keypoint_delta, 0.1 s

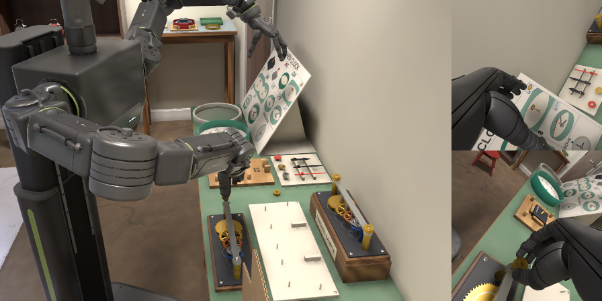R -3 602 878, 0 100 0, -3 0 100, 14, tips 13 25 104, 20 51 106, 5 52 105, -9 35 50, -18 34 46. L 118 381 1277, 0 100 0, -95 0 32, 81, tips 13 10 103, 18 -89 104, 3 -90 105, -11 -90 102, -24 -88 86. Base. Camera 694, 0 48 88, 100 0 0

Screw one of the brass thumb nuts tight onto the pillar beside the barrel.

R500503500500499513501499486t501506499i500497499m500498499r500500500l500500500 L500500500500500500500500500 B500500500
